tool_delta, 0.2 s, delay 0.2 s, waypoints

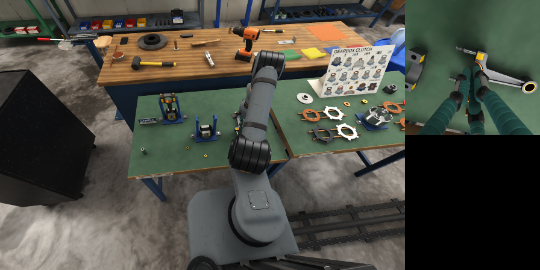R 247 825 598, 1 100 1, -93 0 37, 8. Camera 860, 0 83 55, 100 0 0

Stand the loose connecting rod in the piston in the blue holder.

R473515486499500500533
